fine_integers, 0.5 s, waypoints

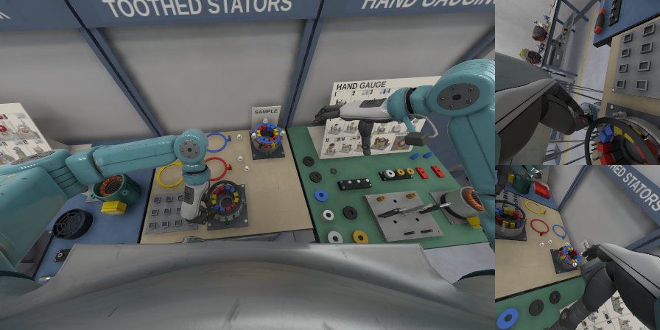R 409 -255 255, 0 0 -100, 70 71 0, 96, tips 15 -30 112, 21 123 113, 4 124 114. L 233 112 120, -9 -35 -93, 90 -42 8, 1, tips 15 -34 124, 16 -55 125, 6 -45 63. Base. Camera 110 0 611, 51 0 -86, 0 -100 0
40929,-25469,25504,11931,29019,-7,9600,1545,-2966,11240,2098,12309,11279,395,12370,11418,23317,11206,12025,24280,15176,-3788,89,1508,-3430,12424,1612,-5541,12522,636,-4497,6290,0,0,0

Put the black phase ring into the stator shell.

40909,-25448,25490,11932,29021,-8,9600,1540,-2966,11236,2094,12310,11276,401,12409,11410,23538,11218,10590,24264,15133,-3696,0,1605,-4757,12026,1810,-4257,12032,630,-4439,6348,-1,1,1
